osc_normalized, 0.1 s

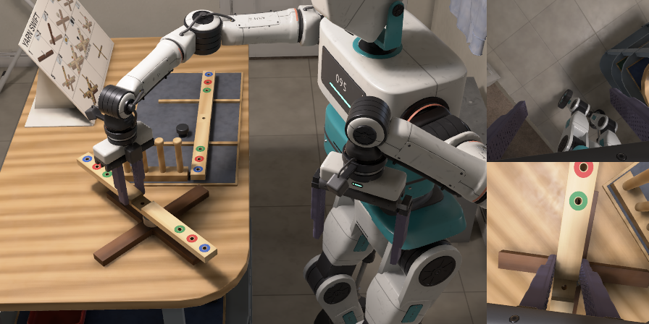R 600 -127 95, 0 0 -100, -92 -40 0, 36. L 310 391 321, 0 0 -100, 67 -74 0, 128. Base. Camera 789 1193 1287, -25 -72 -65, -94 35 -3

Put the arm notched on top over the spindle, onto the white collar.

[-0.013, -0.004, -0.001, 0.000, 0.000, 0.000, 0.60, 0.000, 0.000, 0.000, 0.000, 0.000, 0.000, -1.00, 0.000, 0.000, 0.000]
